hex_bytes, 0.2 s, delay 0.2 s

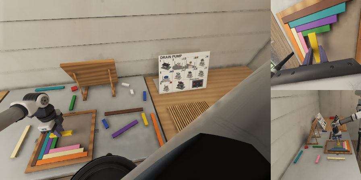R -401 578 231, 4 98 -20, -14 21 97, 21. Base. Camera 658, 0 73 68, 100 0 0

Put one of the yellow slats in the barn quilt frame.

7D37B583C8108077E2E4B800800800
